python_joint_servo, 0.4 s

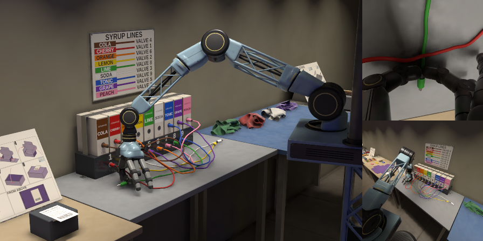R joints 2 62 27 78 -19 45 -126, 819 240 16, -5 17 -98, -87 48 13, 0, tips 0 -14 158, 30 108 170, 0 9 161, -30 107 170. Torso joints 582. Base. Camera -77 2043 781, 34 -91 -24, -94 -35 0
arm.servo_j([0.033, 1.079, 0.466, 1.367, -0.328, 0.784, -2.192])
arm.gripper.move(0.000)
arm.move_thumb(0.000, -0.014, 0.158)
arm.move_index(0.030, 0.108, 0.170)
arm.move_middle(0.000, 0.009, 0.161)
arm.move_ring(-0.030, 0.107, 0.170)
torso.move(0.582)
base.move(0.000, 0.000, 0.000)

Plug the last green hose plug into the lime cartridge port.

arm.servo_j([0.067, 0.957, 0.524, 1.594, -0.283, 0.714, -2.143])
arm.move_thumb(0.000, -0.011, 0.156)
arm.move_index(0.030, 0.110, 0.169)
arm.move_middle(0.000, 0.002, 0.157)
arm.move_ring(-0.030, 0.109, 0.169)
